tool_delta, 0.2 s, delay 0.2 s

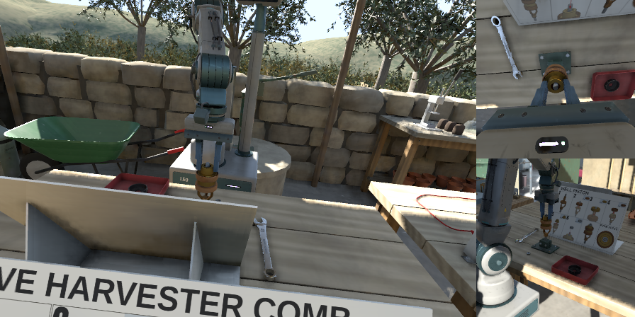R -49 265 561, 0 100 -1, -100 0 5, 31. Base. Camera 442, 4 39 92, 99 -10 0

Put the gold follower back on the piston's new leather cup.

R500501506500500500469 B500500500
